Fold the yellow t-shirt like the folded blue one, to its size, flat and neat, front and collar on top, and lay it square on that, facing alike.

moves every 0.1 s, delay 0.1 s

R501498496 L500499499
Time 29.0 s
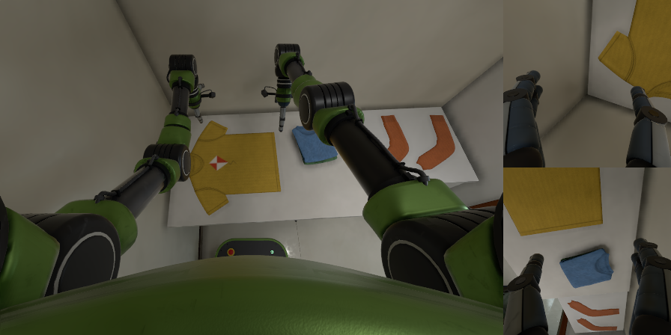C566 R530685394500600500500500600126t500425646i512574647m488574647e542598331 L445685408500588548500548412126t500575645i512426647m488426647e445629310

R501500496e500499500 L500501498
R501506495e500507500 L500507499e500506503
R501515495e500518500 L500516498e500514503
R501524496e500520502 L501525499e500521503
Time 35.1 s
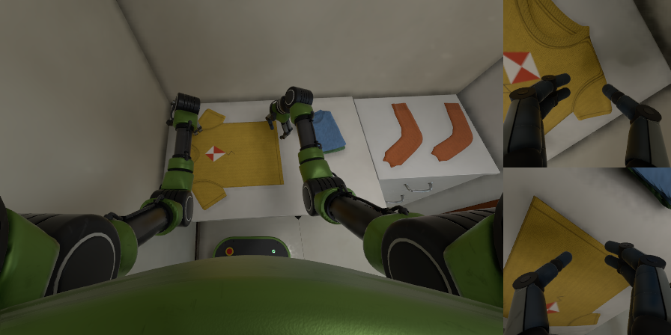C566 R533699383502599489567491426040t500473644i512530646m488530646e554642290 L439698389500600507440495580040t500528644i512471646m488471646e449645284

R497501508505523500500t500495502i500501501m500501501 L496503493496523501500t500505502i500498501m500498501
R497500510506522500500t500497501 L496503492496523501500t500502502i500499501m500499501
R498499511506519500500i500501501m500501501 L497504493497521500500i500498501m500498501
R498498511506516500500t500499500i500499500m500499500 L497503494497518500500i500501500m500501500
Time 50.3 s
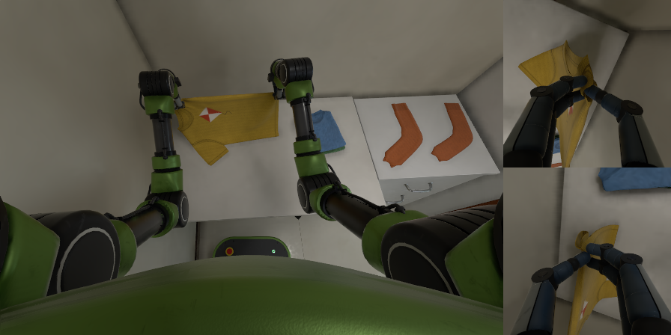C566 R530659402499597523534522408000t500496640i512507644m488505644e550640293 L436660392499597523476477594000t500505641i512492644m488493644e446646284

R498467515505500502500 L499467515505499502500
R498467516505499502500 L499467515505499502500
R499467516505499502500 L499467515505498502500
R499467516505499502500 L498467515505498501500
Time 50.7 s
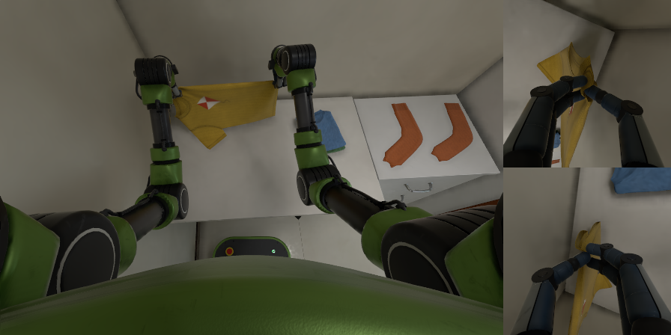C566 R529649407497596528533528410000t500496640i512507644m488505644e550637298 L436650397497596529476472593000t500505641i512492644m488493644e446643289

R499467516505500501500 L498467515505499501500
R499467516505500501500 L498467515505499501500
R499468515505500502500 L498467515505499502500
R499467515505499502500 L499467515505499502500
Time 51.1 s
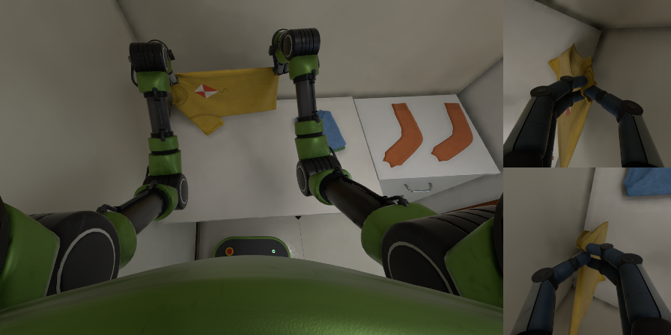C566 R529638414495594534533534412000t500496640i512507644m488505644e549632304 L435638403496594534474466590000t500505641i512492644m488493644e446639296

R499468515505499502500 L499468514505499502500
R499469515505499501500 L499469513505499502500
R499473513504500501500 L499473512504499501500
R499478510504500501500 L499477510504499501500
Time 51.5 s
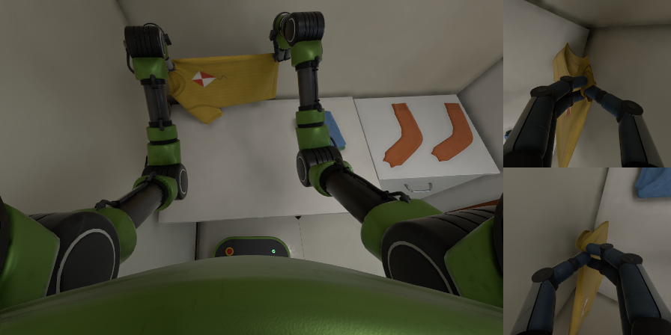C566 R528628419493592539534539414000t500496640i512507644m488505644e549628309 L434628408493592539474460588000t500505641i512492644m488493644e446635302

R499483507 L499483507
R500489504
L500494501
hold
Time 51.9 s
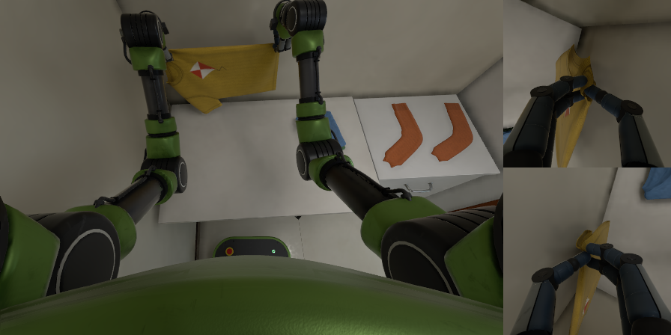C566 R528623422493591541533541415000t500496640i512507644m488505644e549626311 L434623410493591541474458587000t500505641i512492644m488493644e446634304

L500498499
hold
hold
hold
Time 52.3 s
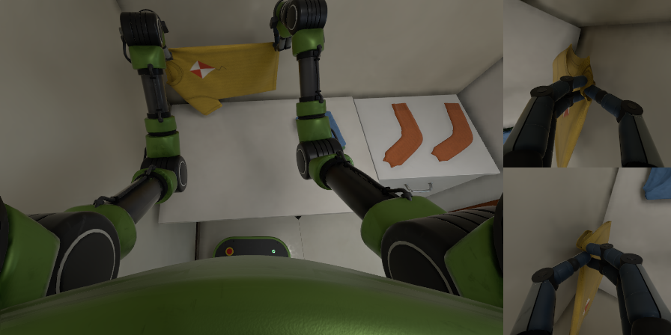C566 R528623422493591541533541415000t500496640i512507644m488505644e549626311 L434623411493591542474458587000t500505641i512492644m488493644e446633304

hold
L500498498
hold
hold
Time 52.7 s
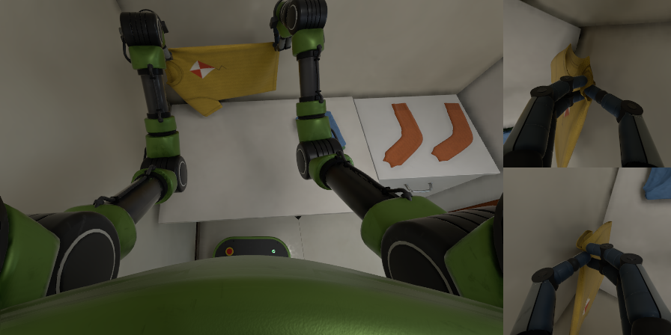C566 R528623422493591541533541415000t500496640i512507644m488505644e549626311 L434623411493591542474458587000t500505641i512492644m488493644e446633304

hold
hold
hold
hold
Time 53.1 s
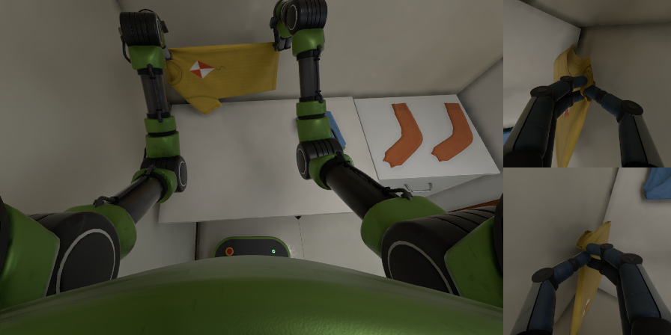C566 R528623422493591541533541415000t500496640i512507644m488505644e549626311 L434623410493591542474458587000t500505641i512492644m488493644e446633304

hold
hold
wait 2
R501501496 L501501496
R501503494 L502504494
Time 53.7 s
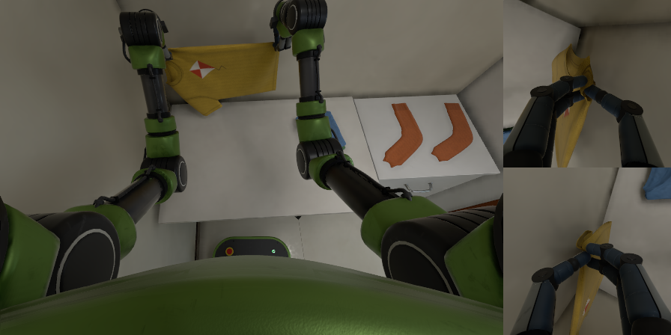C566 R528623422493591541533541415000t500496640i512507644m488505644e549626311 L434623410493591542474458587000t500505641i512492644m488493644e446634304

R502506491 L502506491
R502509489 L503508489
R503511487499500500500 L503511486499500500500
R503513485 L503513484
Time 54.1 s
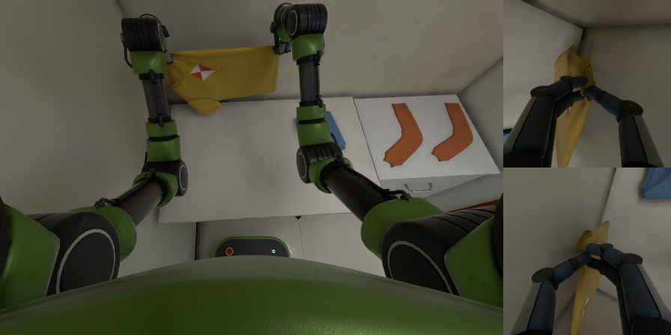C566 R528626419493591541533541415000t500496640i512507644m488505644e549629308 L435625407492591541474458587000t500505641i512492644m488493644e446636301

R504516483498500500500 L504516482498500500500
R504518481 L504518479
R505520478498499500500 L505520477498500500500
R505523476 L505522475
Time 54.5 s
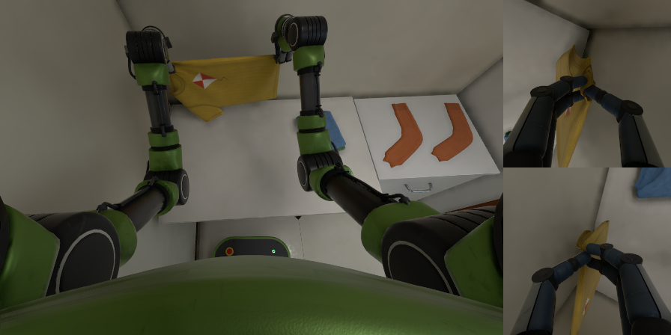C566 R529631413493591540533540415000t500496640i512507644m488505644e550633303 L436631402492591540474460588000t500505641i512492644m488493644e447640295

R506525474498500499500 L506525473498501499500
R506526473498500499500 L506526471498501499500
R505526472498500499500 L506527470498501500500
R505527472498500500500 L506527470498501500500
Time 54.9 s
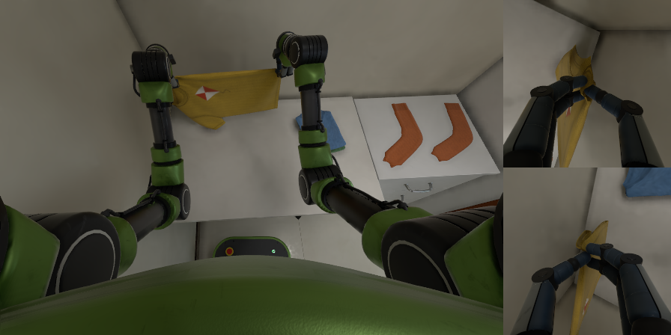C566 R531640405493592538534538414000t500496640i512507644m488505644e551639295 L437640393493592538474462589000t500505641i512492644m488493644e447645285

R506527472498500500500 L506527470498501500500
R506528472498500500500 L506527470497500500500
R506528472497500499500 L506527470
R506527472 L506528470498500500500
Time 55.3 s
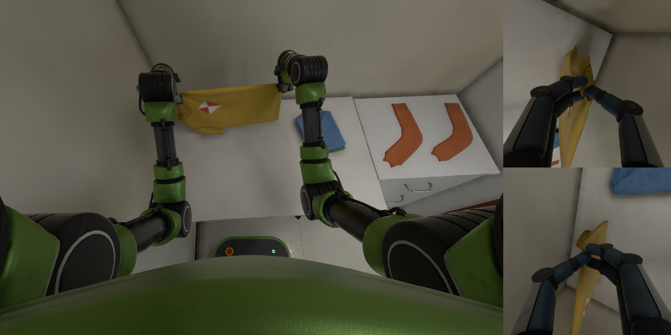C566 R532648398493593536534536413000t500496640i512507644m488505644e553643288 L439648385493593536475464590000t500505641i512492644m488493644e448648277

R506527472 L506527470498501500500
R506527471498500500500 L506528470498501499500
R506527471498499500500 L506527470498501499500
R506527472498499500500 L506527470498501500500
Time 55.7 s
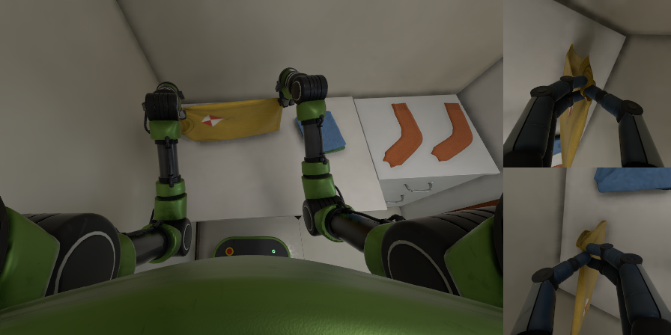C566 R534658388494594534534534412000t500496640i512507644m488505644e555648276 L441658375494594534475466591000t500505641i512492644m488493644e448651263

R506528472498500499500 L506527470498501500500
R505528472498500499500 L506527470498501500500
R505527472498500499500 L505528470497500500500
R505527472497500500500 L505528470
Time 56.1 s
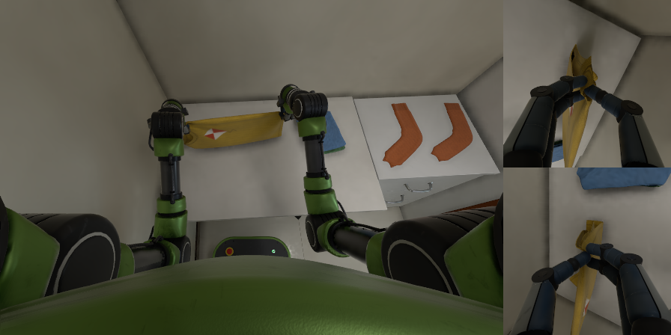C566 R536666381494595532535532412000t500496640i512507644m488505644e556650269 L442666367494595532476468592000t500505641i512492644m488493644e448653255

R506527472 L506528470498500500500
R506526473498500500500 L506526472498501500500
R504519480 L504518479
L502510488
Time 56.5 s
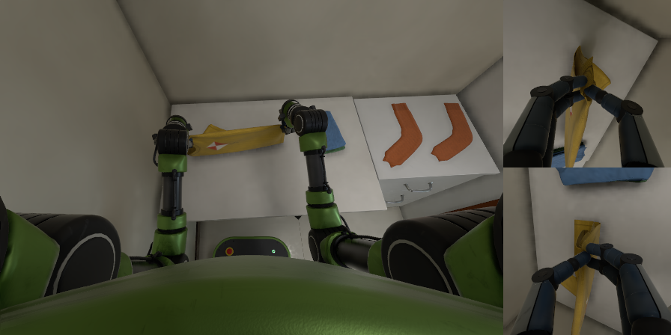C566 R537675371494595529535530411000t500496640i512507644m488505644e557652257 L444675357494595529477470593000t500505641i512492644m488493644e448653242

hold
hold
hold
hold
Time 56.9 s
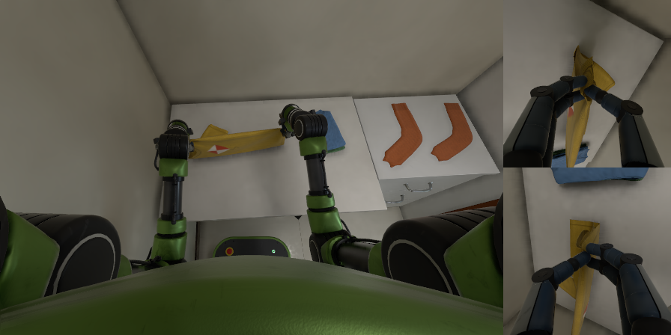C566 R537676371494595529535529411000t500496640i512507644m488505644e557652256 L444676356494596529477470593000t500505641i512492644m488493644e448652241

hold
hold
hold
hold
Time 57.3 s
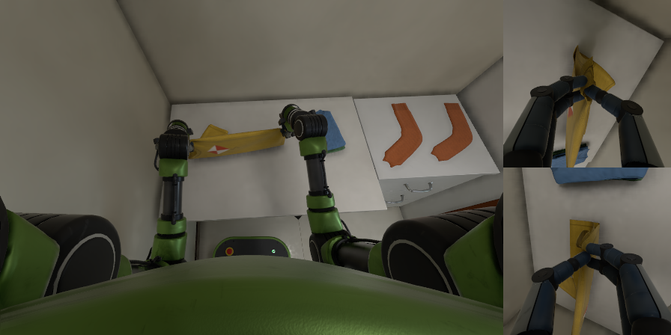C566 R537676371494595529535529411000t500496640i512507644m488505644e557652256 L444676356494596529477470593000t500505641i512492644m488493644e448652240

hold
hold
hold
hold
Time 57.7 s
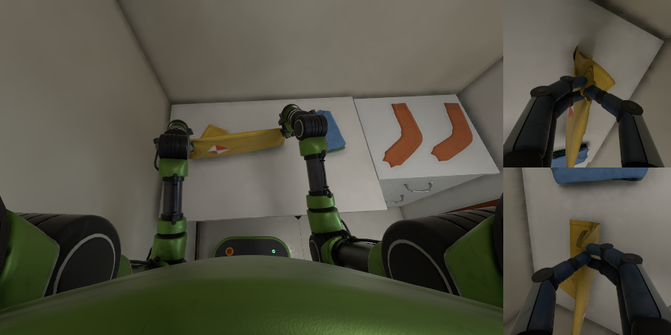C566 R537676371494596529535529411000t500496640i512507644m488505644e557652256 L444676356494596529477471593000t500505641i512492644m488493644e448652240

hold
hold
hold
hold
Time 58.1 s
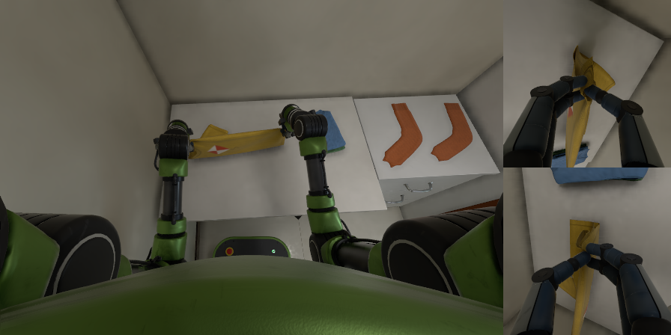C566 R537676371494596529535529411000t500496640i512507644m488505644e557652256 L444676356494596529477470593000t500505641i512492644m488493644e448652240

hold
hold
hold
hold
hold
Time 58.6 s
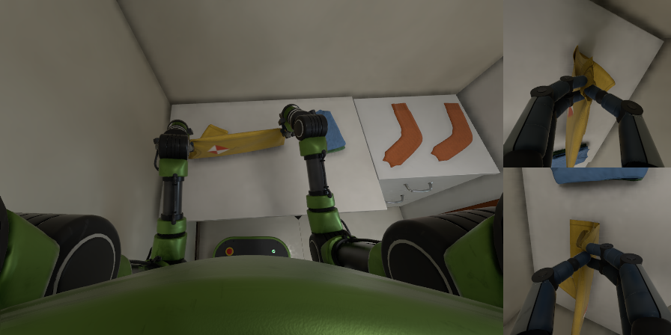C566 R537676371494596529535529411000t500496640i512507644m488505644e557652256 L444676356494596529477470593000t500505641i512492644m488493644e448652240

hold
hold
hold
hold
hold
hold
hold
hold
Lm500520489
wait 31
R501501496 L501500496
R502502494 L501501494
R502504490 L502503489
R503505487499500500500 L503505486499500499500
R503507483 L504508482
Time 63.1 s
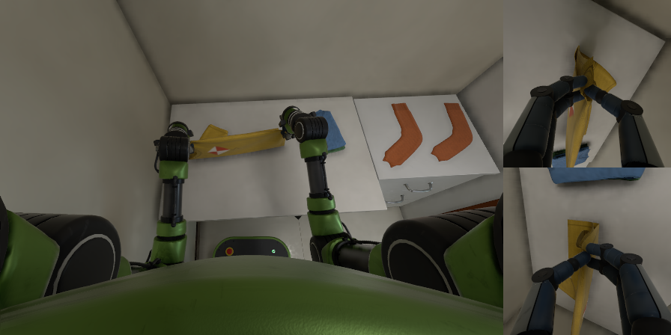C566 R538677369494596529535529411000t500496640i512507644m488505644e558652255 L444677354494596529477471593000t500505641i512492644m488493644e448652239

R504509480499500499500 L504510480
R504512477499500499500 L504512477498500500500
R505514476 L504513476
R505515476498500500500 L505515475498501500500
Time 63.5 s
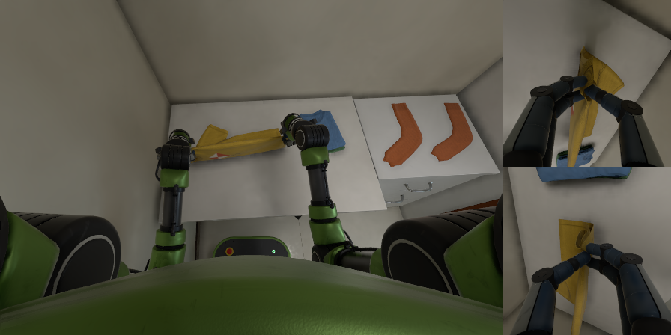C566 R539681362495596528535528411000t500496640i512507644m488505644e559653247 L446681347495596527477472593000t500505641i512492644m488493644e447651231

R505516477 L505516475498501500500
R504517478 L505517476
R504518479499500500500 L504518477498500500500
R504519480498500500500 L504519478498500499500
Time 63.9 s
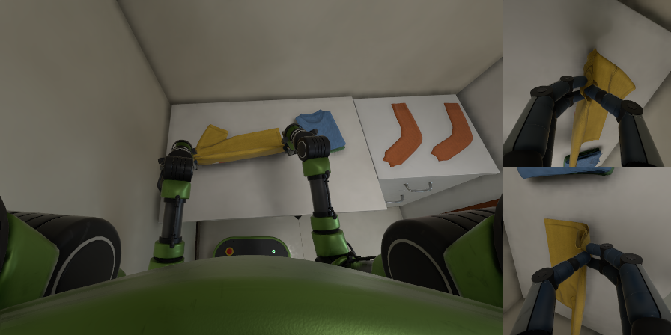C566 R540686356495596526535526410000t500496640i512507644m488505644e559653242 L447686340495597526477474594000t500505641i512492644m488493644e446650225

R504520481 L504520480498500499500
R504522481 L504522480498501500500
R503523482499501499500 L504523481498501500500
R503524483 L503523481498501500500
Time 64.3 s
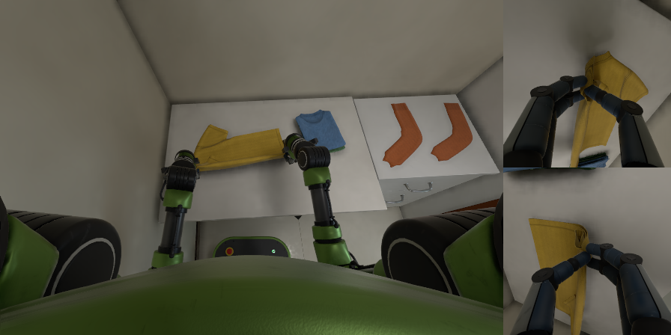C566 R542694349495597524535525410000t500496640i512507644m488505644e560652234 L448693333496597523478477595000t500505641i512492644m488493644e445648218

R503524483499500499500 L503523481
R503524483498500500500 L504524481498500499500
R504523482 L504523481498500499500
R504521481 L504522480498500500500
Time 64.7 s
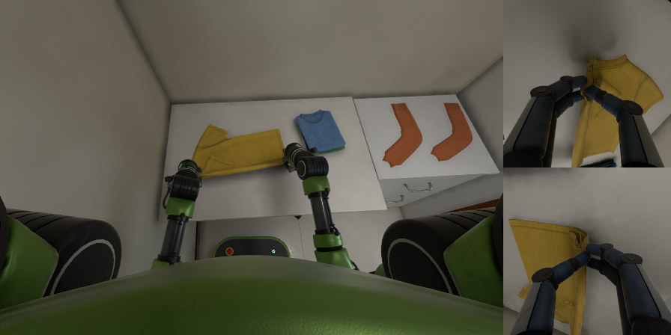C566 R542701344496597523535523409000t500496640i512507644m488505644e561651229 L449701327496598521478479595000t500505641i512492644m488493644e443646214

R504520480499500500500 L504521480498501500500
R504518480 L504519479498501500500
R504517480498500499500 L504517479
R504514482 L503514482
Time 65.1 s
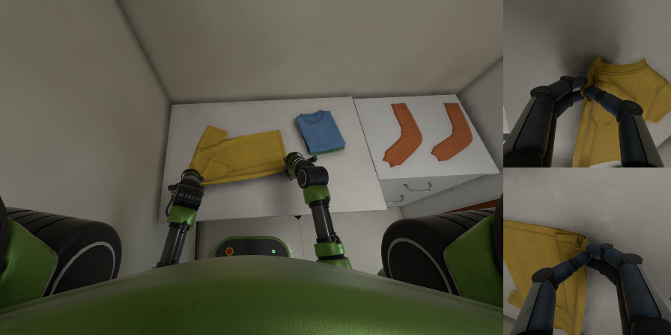C566 R544708338496597522535522409000t500496640i512507644m488505644e561650224 L451707321497598519479481596000t500505641i512492644m488493644e441644210

R503512484 L503512484499500500500
R502509488 L502510487
R502507491 L502507490499500500500
R501504494
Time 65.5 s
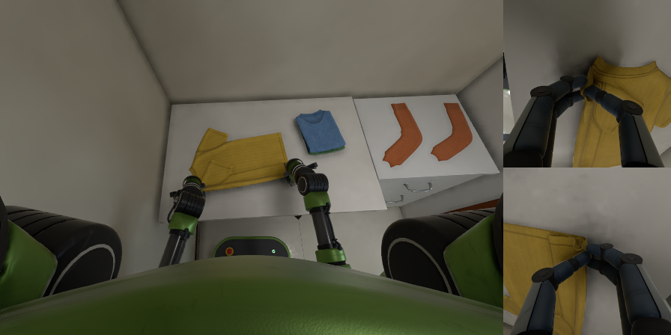C566 R544711334496598521535521409000t500496640i512507644m488505644e561649221 L451711317497598518479481596000t500505641i512492644m488493644e439643208

hold
hold
L500500499
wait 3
L500500500
R500500500
L500500501
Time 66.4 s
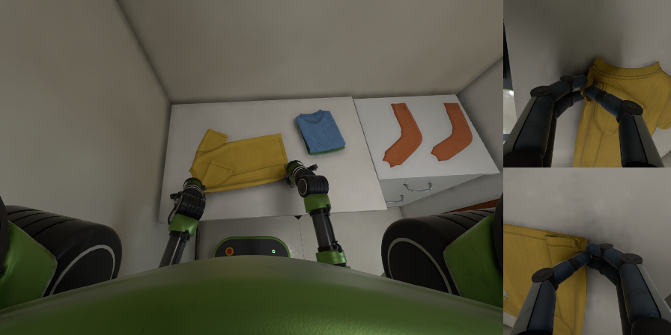C566 R545712333496598521535521409000t500496640i512507644m488505644e561649220 L451712316497598518479482596000t500505641i512492644m488493644e439643207

hold
hold
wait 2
R500500499499500500500t500519489i500482491m500484492 L500500499499500500500t500480487i500519490m500519490
R500500498497500500500t500517490i500484492m500486493 L501500498498500499500t500481489i500517492m500518491
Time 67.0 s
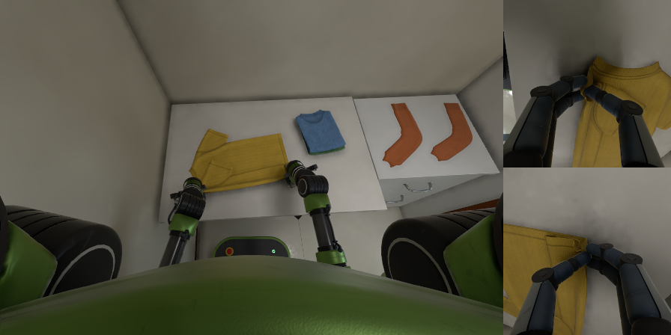C566 R544712333496598521535521409000t500496640i512507644m488505644e561649220 L451712316497598518479482596000t500505641i512492644m488493644e439643207

R501500498t500511495i500489495m500491496 L501500497497500499500t500487494i500513495m500513495
R501500498496500499500t500498501i500499499m500502500 L501500497497500499500t500501501i500502500m500501500
R501500497496500499500t500489504i500507502m500509502 L500500497497500499500t500510504i500494502m500494502
R501500497496500499500t500486505i500509502m500511503 L500500497497500499500t500513504i500492502m500491502
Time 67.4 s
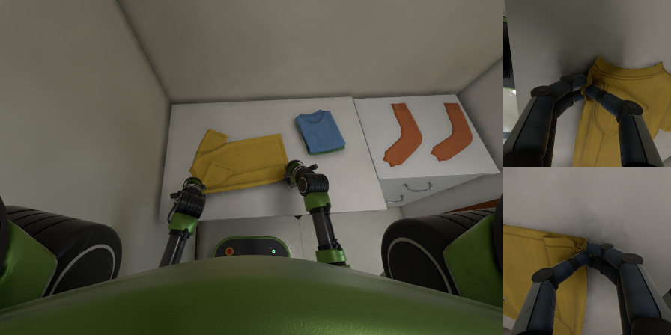C566 R545712332497599517535517408000t500493642i512509645m488508645e561649221 L452712315497599514479486597000t500508643i512490645m488491645e440643207

R501500497496500499500t500486504i500510502m500511502 L500500497497500499500t500514503i500490501m500489501
R500500497t500493501m500507501 L500500497497500500500t500507501i500495500m500494500
R500500497497500499500t500496500i500505500m500505500 L501501497497500500500t500504500i500496500m500496500
R500500497497500499500t500497500i500504500m500504500 L501501497497500500500t500503500i500496500m500496500
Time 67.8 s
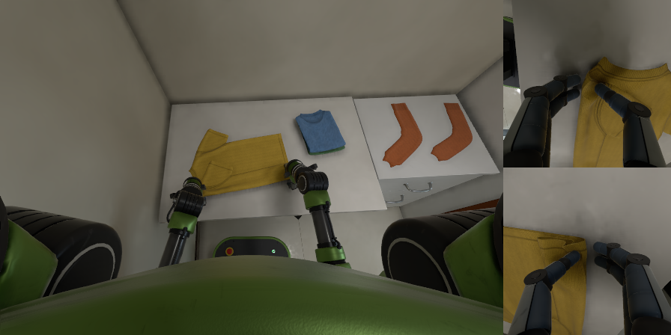C566 R545712331498599513535513407021t500481645i512518647m488519647e561649222 L452712314498599511478489597021t500520645i512482646m488482646e440643208

R501500498496500499500t500496500i500504500 L501500497497500499500t500503500i500496500m500496500
R501500497496500500500m500503500 L500500497497500499500i500497500
R501500496497500500500 L500500496i500498500
R501500493t500498500i500502500m500502500 L500500493498500500500t500502500i500498500m500498500
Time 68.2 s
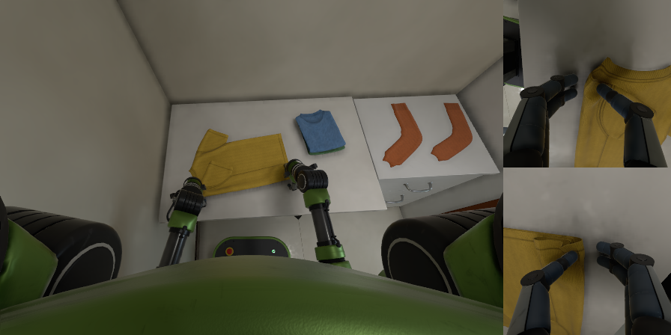C566 R545712330498600509535509407028t500477645i512522647m488522647e561650223 L452712313499600508478492597028t500523645i512478646m488478646e440643208

R502500490498500500500t500499500i500501500 L500500489
R503499487t500498500i500502500m500502500 L500499486498500500500t500502500i500498500m500498500
R503496485498500499500m500501500 L500497484
R503493485498500499500t500498500i500502500m500502500 L500494483498500499500t500502500i500498500m500498500
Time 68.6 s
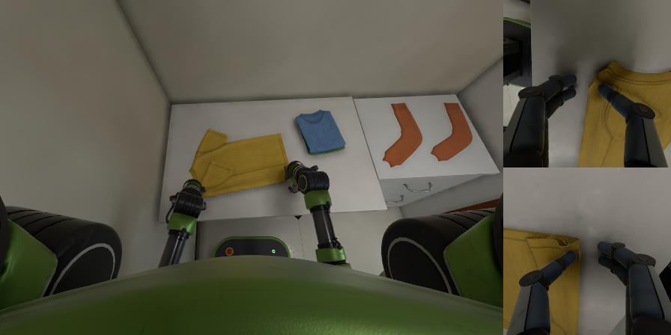C566 R546712327498600507535507407032t500475645i512524647m488524647e561649221 L452712309499600506478494597032t500525646i512476647m488476647e439642206

R502490489498500499500m500501500 L500490487
R501487493498500499500i500502500m500502500 L500488491498500500500t500502500i500498500m500498500
R501485497497500500500t500499500i500501500 L501485496498500500500t500501500m500499500
R500483499497500500500t500498500i500502500m500502500 L501484499498500500500t500501500i500498500m500498500
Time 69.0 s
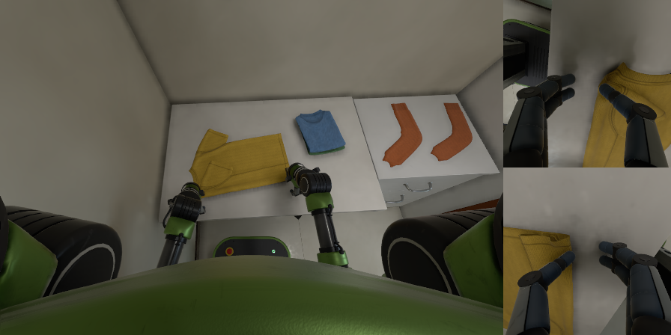C566 R546708324499600505535505407035t500474646i512526647m488526647e561648219 L452709306499600504478496598036t500527646i512474647m488474647e439641204

R500483501497500500500 L500483500498500499500t500501500i500499500m500499500
R500482502t500498500i500502500m500502500 L500482502498500499500t500502500i500498500m500498500
R499482503498500499500m500501500 L500481503498500500500i500499500m500499500
R499481504498500499500m500501500 L500481504498500500500i500499500m500499500
